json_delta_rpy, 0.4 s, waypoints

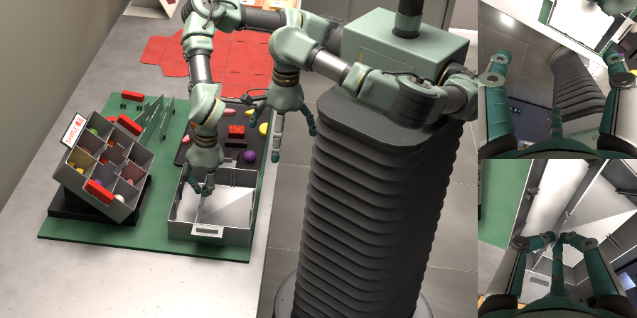R 510 -237 87, 2 -1 -100, -57 82 -1, 4, tips 0 -12 146, 7 5 146, -7 5 146. L 449 -57 309, 0 0 -100, 0 -100 0, 142, tips 0 82 147, 71 -41 147, -71 -41 147. Base. Camera 1588 746 1259, -63 -51 -59, -65 76 4

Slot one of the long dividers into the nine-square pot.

{"right": {"position": {"x": 0.8, "y": -0.2, "z": -1.2}, "grip": 0.21, "thumb": {"thumb_x": 0.0, "thumb_y": -10.1, "thumb_z": 0.4}, "index": {"index_x": 12.6, "index_y": 6.2, "index_z": -0.4}, "middle": {"middle_x": -12.6, "middle_y": 6.2, "middle_z": -0.3}}, "left": {"position": {"x": 0.2, "y": 0.0, "z": -0.1}, "rotation": {"roll": -0.1, "pitch": -0.1, "yaw": 0.0}}, "base": {"forward": 0.1, "left": 0.1, "turn_left": 0.0}}
